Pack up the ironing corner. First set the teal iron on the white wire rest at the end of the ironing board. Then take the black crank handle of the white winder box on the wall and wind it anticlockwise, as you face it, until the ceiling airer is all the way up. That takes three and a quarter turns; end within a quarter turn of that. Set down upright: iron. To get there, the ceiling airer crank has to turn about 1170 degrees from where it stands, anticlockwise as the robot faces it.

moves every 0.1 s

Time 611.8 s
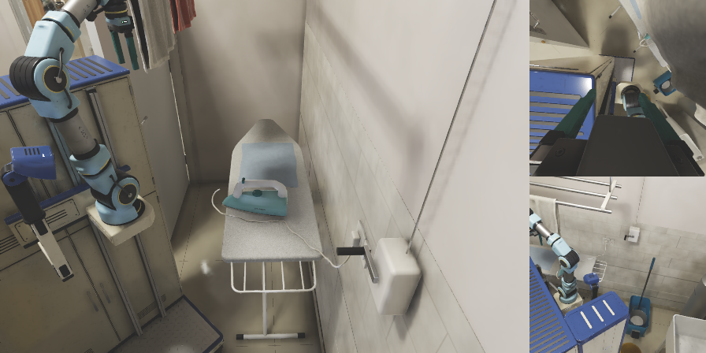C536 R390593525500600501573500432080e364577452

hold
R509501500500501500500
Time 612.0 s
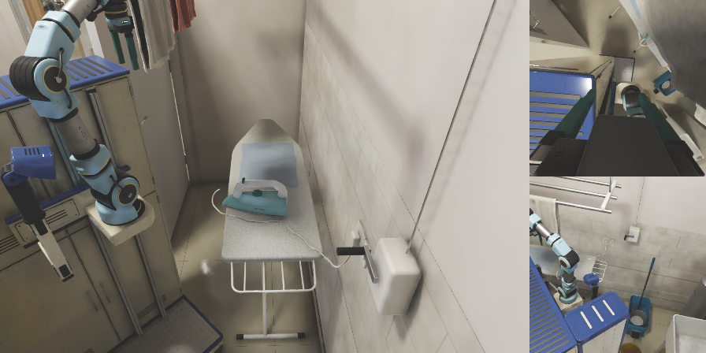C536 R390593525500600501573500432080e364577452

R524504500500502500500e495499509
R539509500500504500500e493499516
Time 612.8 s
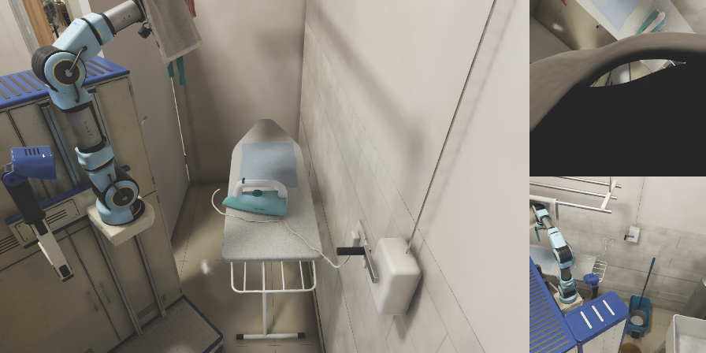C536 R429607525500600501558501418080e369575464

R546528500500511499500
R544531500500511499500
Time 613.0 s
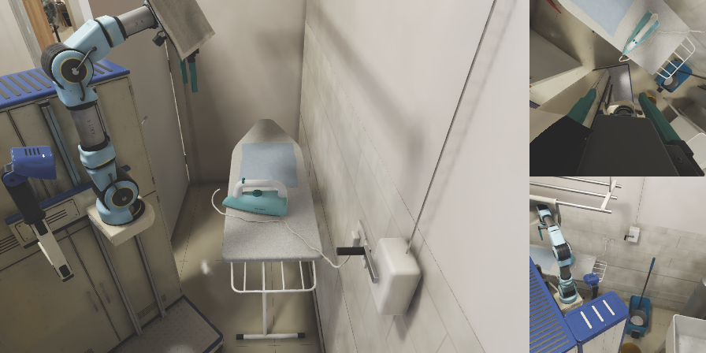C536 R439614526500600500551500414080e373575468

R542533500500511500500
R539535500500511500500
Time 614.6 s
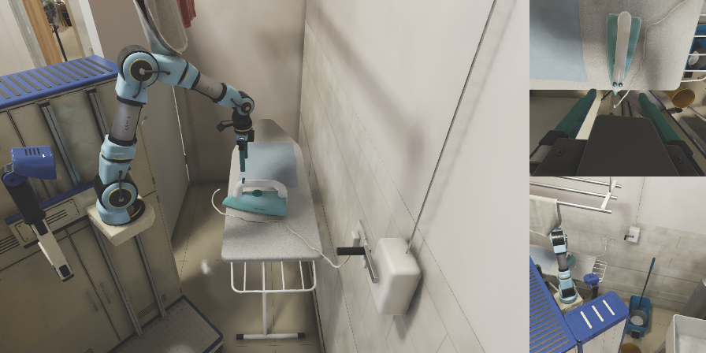C536 R479693526500600500494500400080e409583491

R501528500500503499500
R500516500
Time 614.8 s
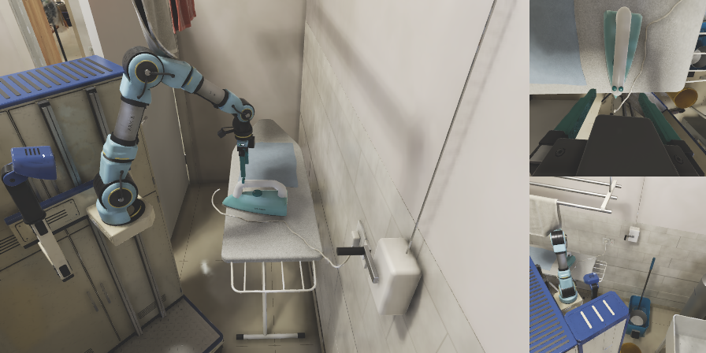C536 R480698526500600500492500400080e412584493

R500507499
R500500499500500500500
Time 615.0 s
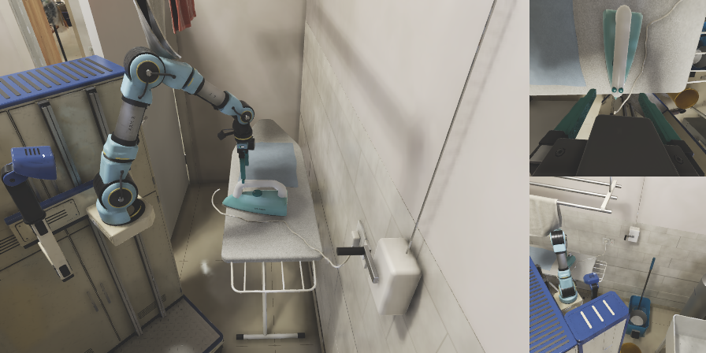C536 R480699526500600500492500400080e413585493

hold
hold
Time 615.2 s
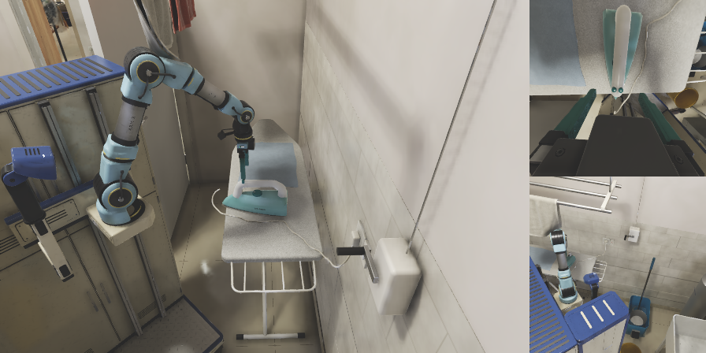C536 R480699526500600500492500400080e413585493

hold
hold
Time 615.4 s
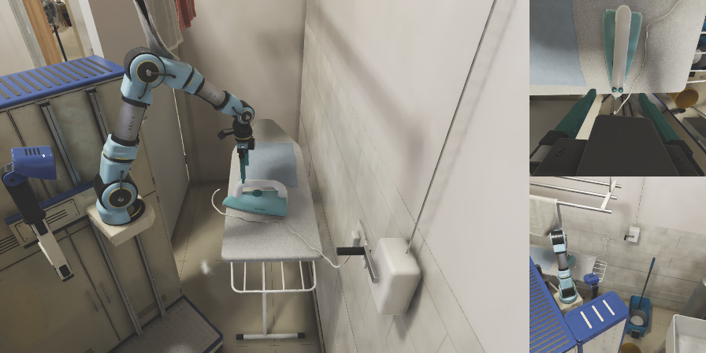C536 R480699526500600500492500400080e413585493

hold
hold
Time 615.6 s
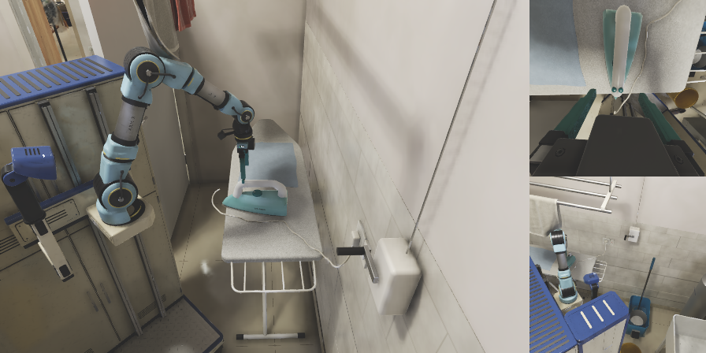C536 R480699526500600500492500400080e413585493

hold
hold
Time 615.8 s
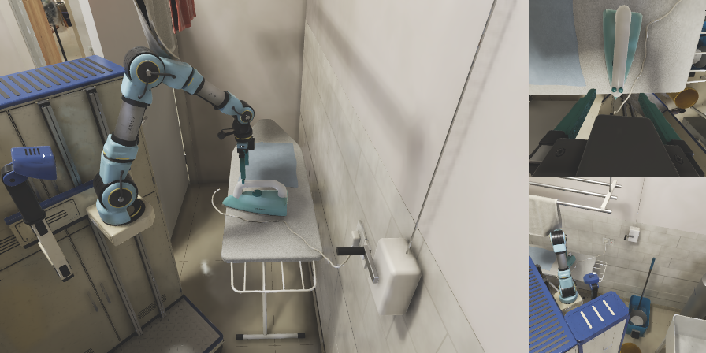C536 R480699526500600500492500400080e413585493

R510506499
R521515499
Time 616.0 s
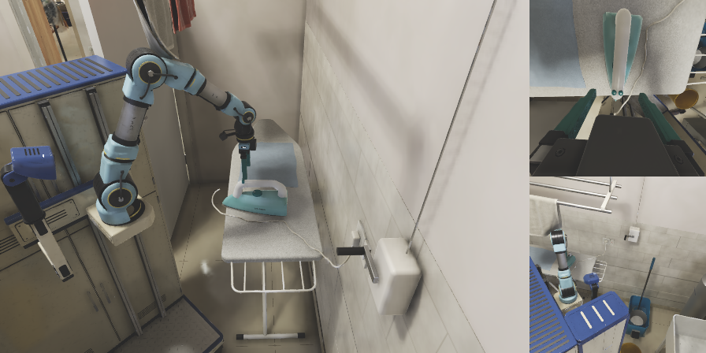C536 R483701526500600500492500400080e414585494

R523526498
R518532498
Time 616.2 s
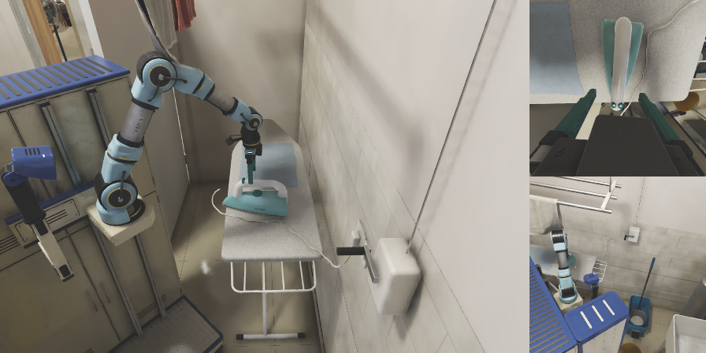C536 R488707526500600500492500400080e420589496

R511534499
R505530499500499500500
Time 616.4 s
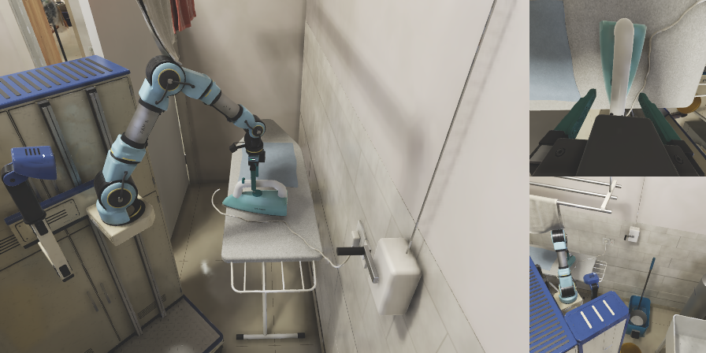C536 R490715526500600500492500400080e425592498

R502523499
R500516500
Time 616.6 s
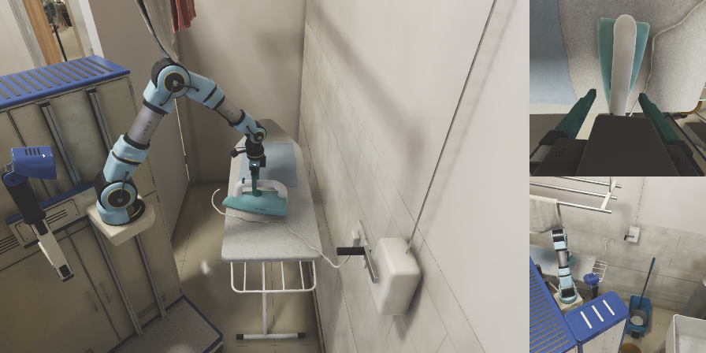C536 R490720526500600500493500400080e428595500

R499508500
hold
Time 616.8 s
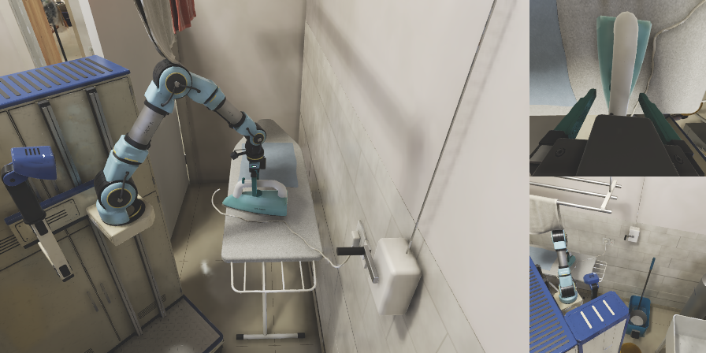C536 R490721526500600500493500400080e429596500

hold
hold
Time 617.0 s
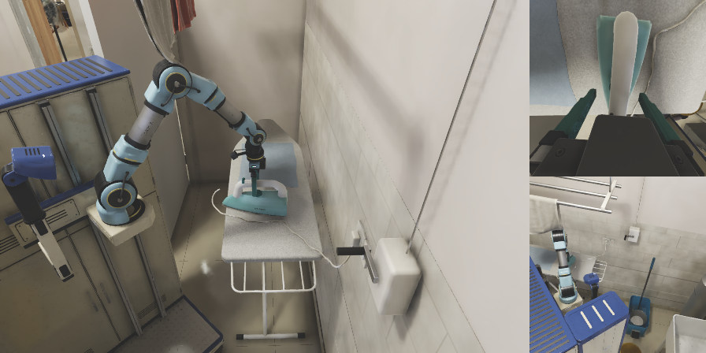C536 R490721526500600500493500400080e429596500

hold
hold
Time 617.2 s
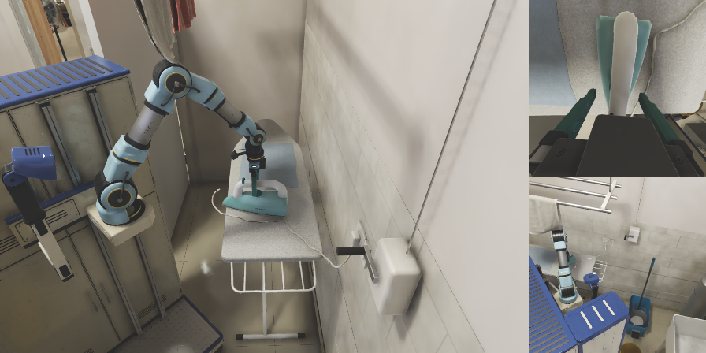C536 R490721526500600500493500400080e429596500

hold
hold
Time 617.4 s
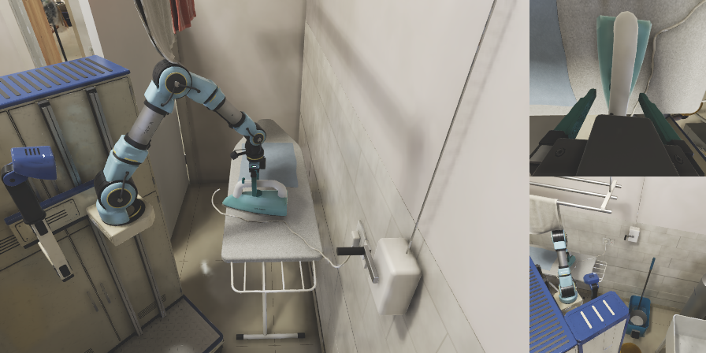C536 R490721526500600500493500400080e429596500

hold
hold
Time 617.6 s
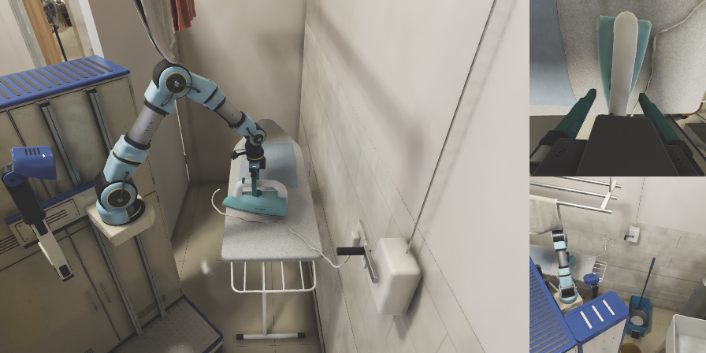C536 R490721526500600500493500400080e429596500

hold
hold
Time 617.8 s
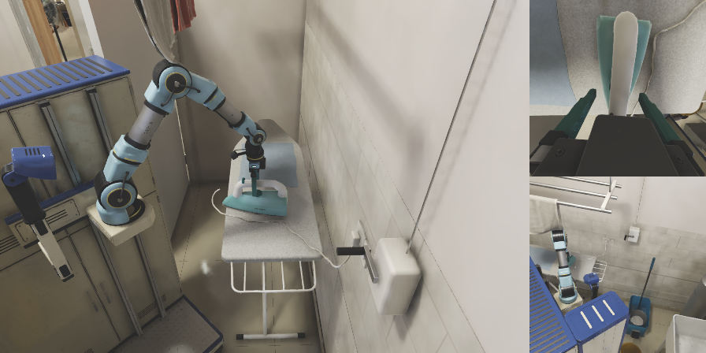C536 R490721526500600500493500400080e429596500

hold
hold
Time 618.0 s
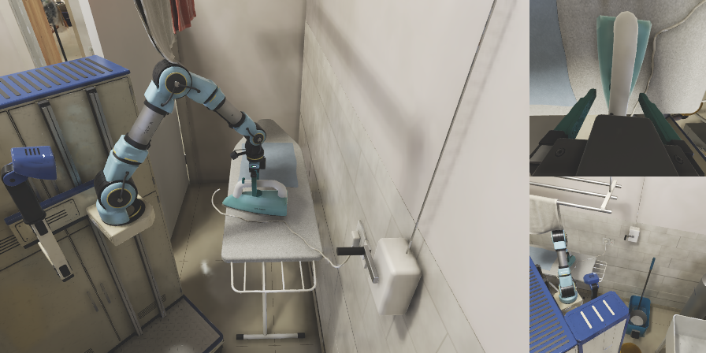C536 R490721526500600500493500400080e429596500

R500499499500500500460
R500499499500500500460
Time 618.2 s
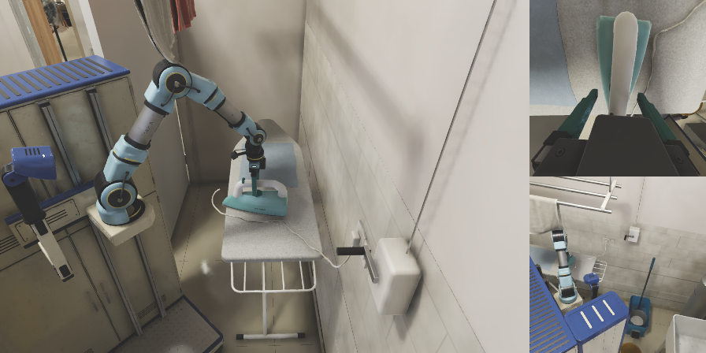C536 R490721525500600500493500400070e429596500

R499499500500500500460
R499499500500500500460
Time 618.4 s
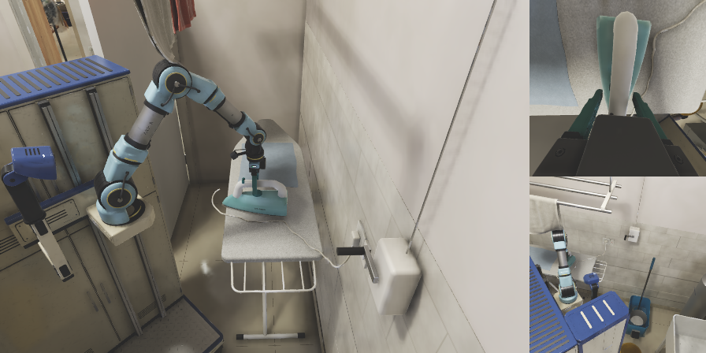C536 R490721526500600500493500400052e429596500

R499499500500500500460
R500499499500500500460
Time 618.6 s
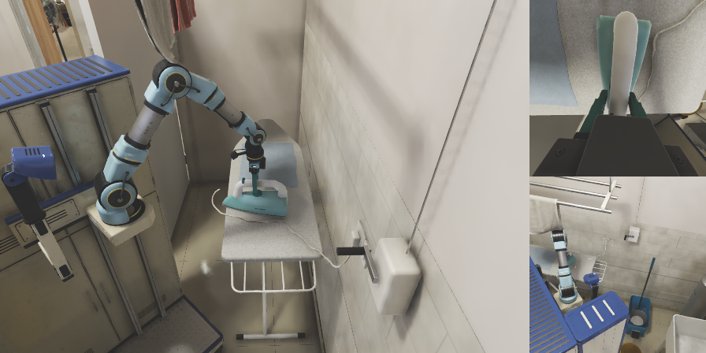C536 R490721526500600500493500400034e429595500

R500499500500500500462
hold
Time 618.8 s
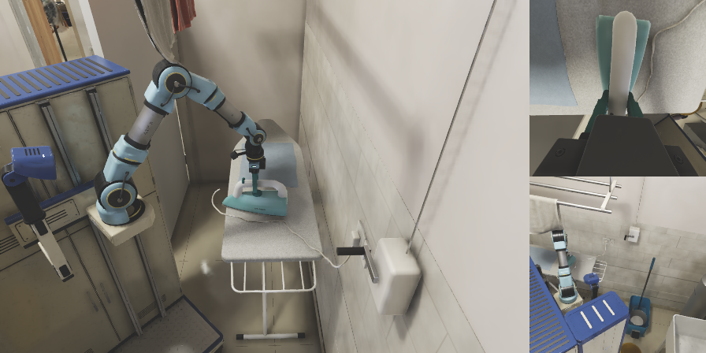C536 R490721525500600500493500400029e429595500

R500499501
R501493497
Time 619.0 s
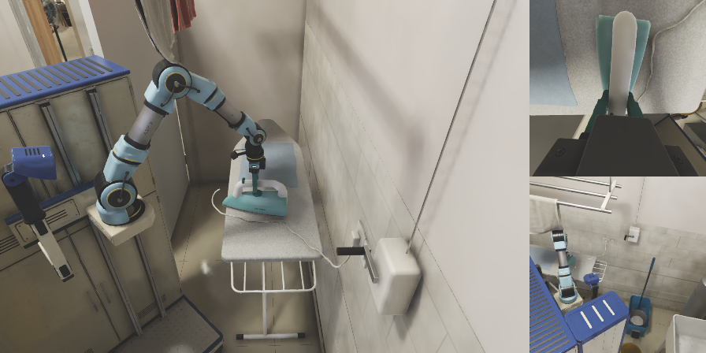C536 R490721525500600500493500400029e429595500

R502484492
R505475479
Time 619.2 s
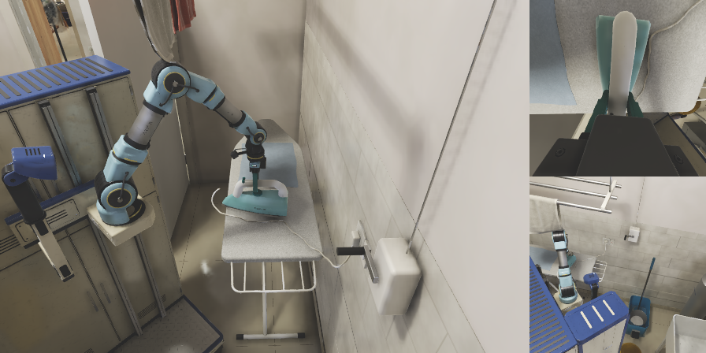C536 R490718523499600500493499400029e429595499

R508469466
R510474455500500500500
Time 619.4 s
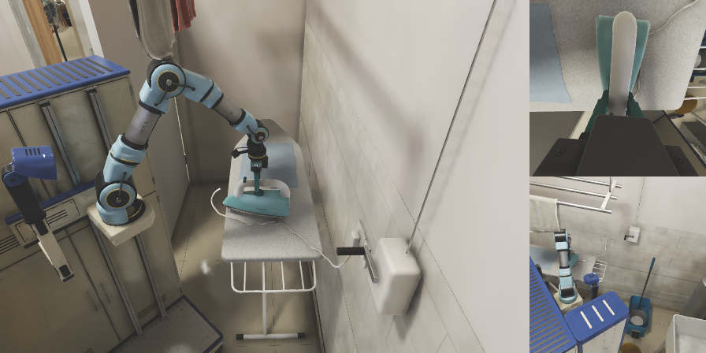C536 R492712514499600500493500400029e427592494

R511481453500499500500
R511488452501498499500
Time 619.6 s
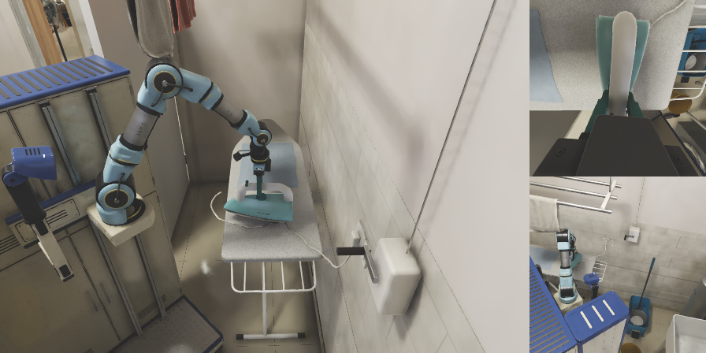C536 R494710507499600500494500400029e426591490

R511490451501498499500
R510492450500498500500
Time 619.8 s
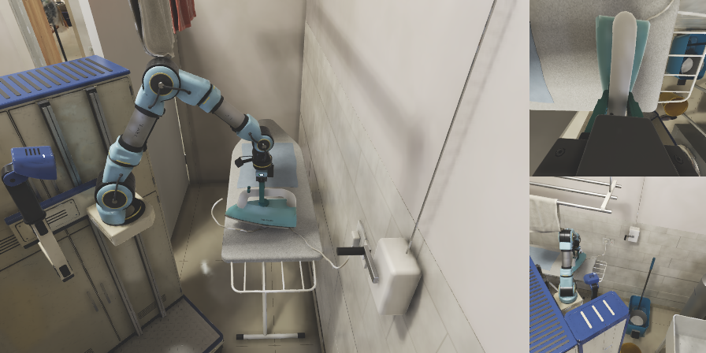C536 R497709496499600501496501400029e427590485

R511493451499498500500
R511495451499498499500
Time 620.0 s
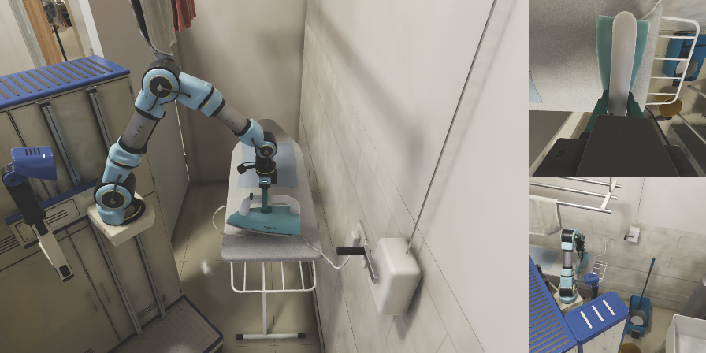C536 R499708485499600500498500400029e428590481

R511497451500498499500
R511498451
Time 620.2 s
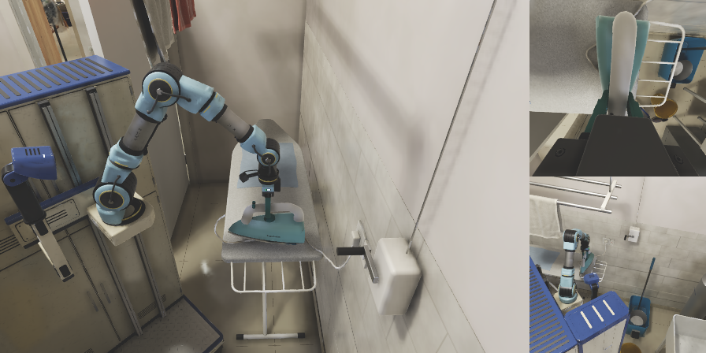C536 R502709472499600500500500400029e430591476

R510498451500498500500
R510501451
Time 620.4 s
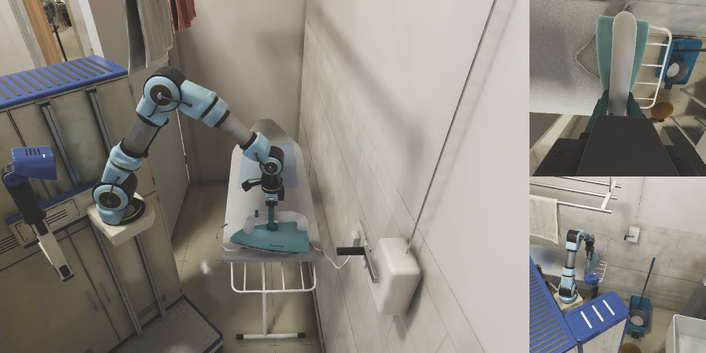C536 R505709461499600500502500400029e433592472

R510503452500499499500
R509505456500499499500
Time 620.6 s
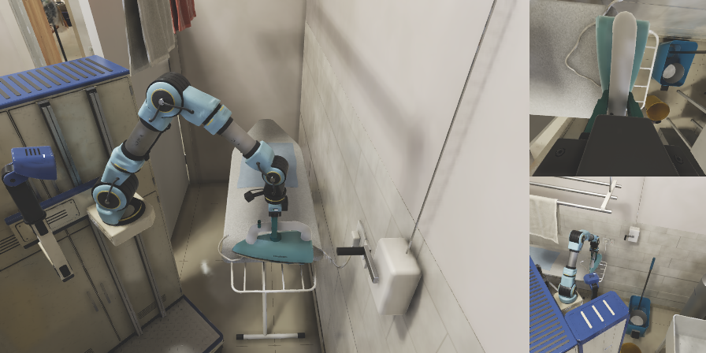C536 R507711451500600500502500400029e435594467

R508506461
R506508471
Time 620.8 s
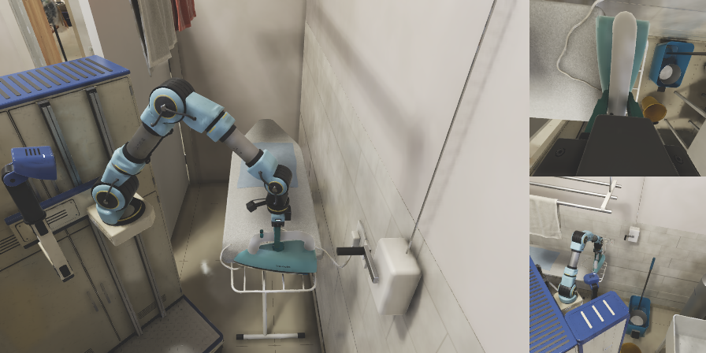C536 R509714443500600500503500400029e438597463

R503509482500500500500
R501506492
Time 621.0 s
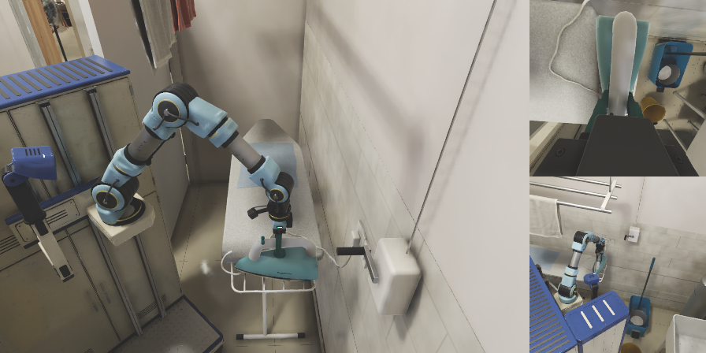C536 R510716440500600500503500400029e441599461

R500500497
hold
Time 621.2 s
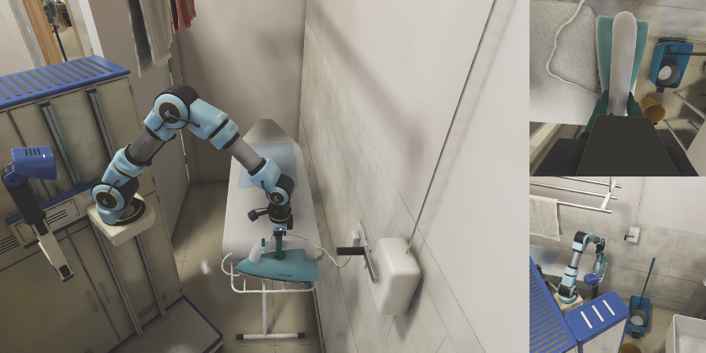C536 R510718439499600500503500400029e441599460

hold
hold
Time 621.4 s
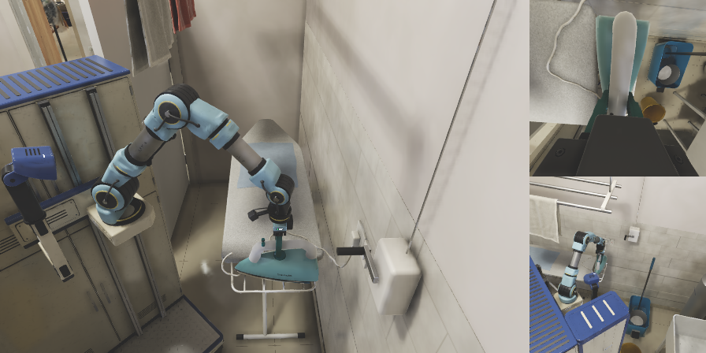C536 R510718439499600500503500400029e442599460

hold
hold
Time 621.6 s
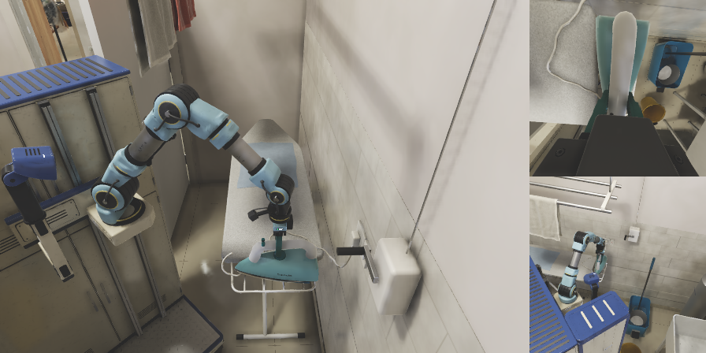C536 R510718439499600500503500400029e441599460

R499494501
hold
